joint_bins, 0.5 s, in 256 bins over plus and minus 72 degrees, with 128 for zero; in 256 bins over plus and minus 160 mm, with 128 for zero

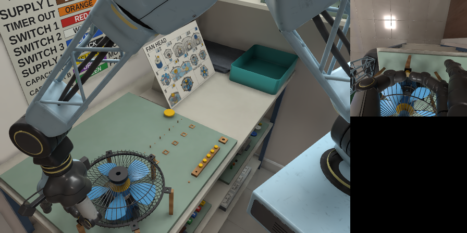R joints -66 39 -16 103 19 45 23, 428 533 146, -8 -2 -100, 95 29 -9, 6, tips 0 -18 159, 30 97 176, 0 11 160, -30 95 176. Torso joints 596. Base. Camera 0 584 763, 61 -49 -63, -61 -79 2

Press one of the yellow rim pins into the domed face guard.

128 128 128 128 128 128 128 17 128 117 133 128 128 128 128 142 134 128 128 128 128 128 128 128
